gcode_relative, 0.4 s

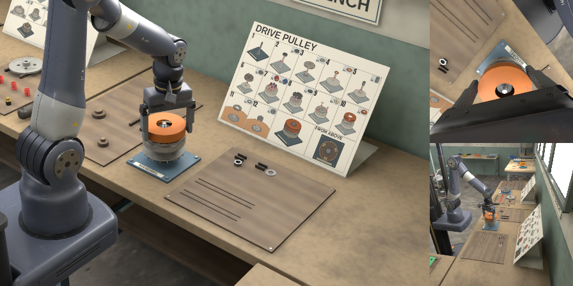R 403 -31 102, -1 0 -100, -88 48 0, 105. Base. Camera -681 -969 1000, 68 49 -54, 61 -79 5

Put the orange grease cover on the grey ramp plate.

G91 G1 X-0.5 Y-0.5 Z-7.2 A0.0 B0.0 C0.0 S99.8
